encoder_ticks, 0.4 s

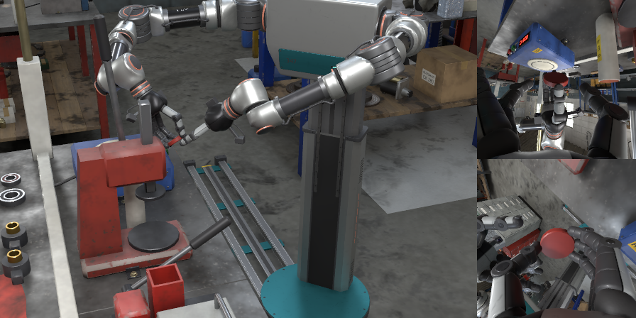R joints 85 60 -98 85 -53 66 -69, 567 -267 241, -2 62 -78, -16 -78 -61, 49, tips 0 -32 144, 23 26 146, 0 35 147, -23 27 146. L joints 97 5 -121 76 -24 24 24, 567 -205 260, 0 -76 -64, 100 -1 1, 75, tips 0 47 145, 23 -103 129, 0 -46 147, -23 -102 129. Torso joints 862. Base. Camera 2053 643 1074, -80 -38 -46, -43 90 0
3013,2734,935,3014,1450,2800,1260,49,0,-32,144,23,26,146,0,35,147,-23,27,146,3148,2109,677,2914,1776,2326,2325,75,0,47,145,23,-103,129,0,-46,147,-23,-102,129,862,0,0,2048

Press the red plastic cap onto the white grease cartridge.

3101,2768,876,3072,1419,2761,1504,34,0,-1,133,23,14,143,0,10,141,-23,12,142,3235,2226,667,3035,1791,2354,2321,76,0,48,145,23,-103,129,0,-46,147,-23,-102,130,859,0,0,2048
